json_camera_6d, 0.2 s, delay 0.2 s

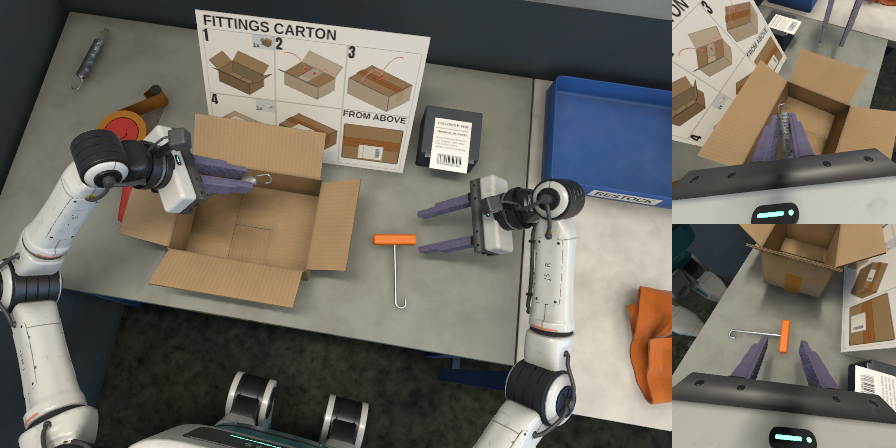R 174 15 938, -64 20 74, 1 -96 28, 58. L -167 -78 858, 55 3 83, 39 87 -29, 20. Base. Camera 995, 0 -27 -96
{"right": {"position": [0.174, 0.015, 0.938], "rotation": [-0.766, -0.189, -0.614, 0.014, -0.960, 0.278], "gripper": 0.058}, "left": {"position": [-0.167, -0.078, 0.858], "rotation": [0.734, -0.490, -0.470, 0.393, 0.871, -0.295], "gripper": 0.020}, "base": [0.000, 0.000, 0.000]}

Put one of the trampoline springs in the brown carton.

{"right": {"position": [0.174, 0.015, 0.938], "rotation": [-0.765, -0.189, -0.615, 0.014, -0.961, 0.278], "gripper": 0.058}, "left": {"position": [-0.122, -0.064, 0.893], "rotation": [0.737, -0.434, -0.518, 0.351, 0.901, -0.256], "gripper": 0.010}, "base": [0.000, 0.000, 0.000]}
